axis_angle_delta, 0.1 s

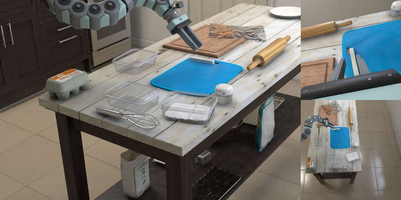R 633 361 75, 72 5 -69, 8 -100 0, 34. Camera 1696 -1264 750, -57 70 -43, 79 62 -5

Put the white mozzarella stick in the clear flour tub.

position: 1.5 -0.4 -2.3; rotation: 0.42 -0.63 0.66 0.7; gripper: 3.1
